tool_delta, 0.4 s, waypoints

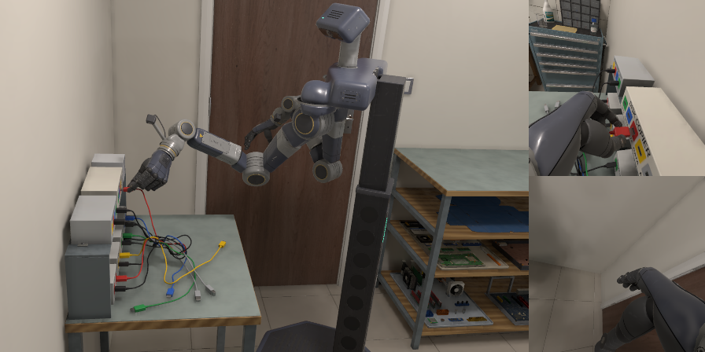R 34 700 2129, 0 100 0, -95 0 30, 96, tips 15 -12 123, 21 106 124, 4 106 125, -13 107 122, -28 104 102. L -340 614 1437, -70 68 -21, -29 0 96, 3, tips 13 -34 125, 15 -60 126, 7 -45 63, -10 -43 56, -22 -41 51. Base. Camera 834, 3 36 93, 100 -8 0

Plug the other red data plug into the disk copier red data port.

R500501500 L503503504500500500497t504478492i504522491m500500500r500501500l500500500 B500500500
